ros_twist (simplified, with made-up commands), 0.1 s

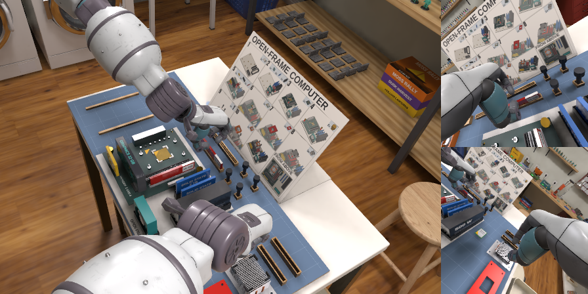R 751 -429 183, 0 0 -100, 95 32 0, 10, tips 21 36 154, 24 79 155, 9 54 93. L 861 -49 58, 5 1 -100, -98 -21 -5, 8, tips 24 -38 133, 26 -78 135, 8 -54 93. Camera 501 -738 926, 33 58 -75, 91 -41 8

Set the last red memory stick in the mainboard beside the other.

right_twist: {linear: {x: 0.000, y: 0.001, z: 0.000}, angular: {x: 0.00, y: 0.00, z: 0.00}}
right_gripper: {position: 0.009}
right_thumb: {thumb_x: 0.000, thumb_y: 0.000, thumb_z: 0.000}
right_index: {index_x: 0.000, index_y: 0.000, index_z: 0.000}
right_middle: {middle_x: 0.000, middle_y: 0.000, middle_z: 0.000}
left_twist: {linear: {x: -0.009, y: 0.006, z: -0.041}, angular: {x: 0.00, y: 0.00, z: 0.00}}
left_gripper: {position: 0.008}
left_thumb: {thumb_x: 0.000, thumb_y: 0.000, thumb_z: 0.000}
left_index: {index_x: 0.000, index_y: 0.000, index_z: 0.000}
left_middle: {middle_x: 0.000, middle_y: 0.000, middle_z: 0.000}
